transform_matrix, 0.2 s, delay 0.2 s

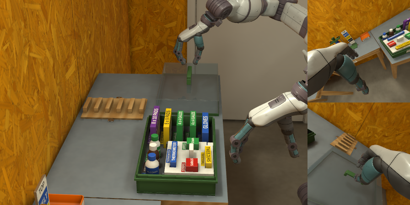R 625 -411 167, 0 1 -100, 99 -15 0, 28, tips 21 34 153, 29 83 154, 6 83 154. L 543 499 273, 0 0 -100, -100 0 0, 119, tips 21 14 152, 30 -130 154, 6 -130 154. Base. Camera 847 1506 913, -3 -90 -44, -100 5 -2
right matrix: 0.154 0.988 0.004 0.625 0.988 -0.154 0.013 -0.411 0.014 0.002 -1.000 0.167; gripper: 0.028; thumb: 0.021 0.034 0.153; index: 0.029 0.083 0.154; middle: 0.006 0.083 0.154
left matrix: -0.001 -1.000 0.000 0.543 -1.000 0.001 -0.001 0.499 0.001 0.000 -1.000 0.273; gripper: 0.119; thumb: 0.021 0.014 0.152; index: 0.030 -0.130 0.154; middle: 0.006 -0.130 0.154
base: 0.000 0.000 0.000

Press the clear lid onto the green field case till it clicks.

right matrix: 0.161 0.987 0.004 0.622 0.987 -0.161 0.005 -0.429 0.006 0.003 -1.000 0.150
left matrix: -0.001 -1.000 -0.001 0.544 -1.000 0.001 0.000 0.500 0.000 0.001 -1.000 0.273
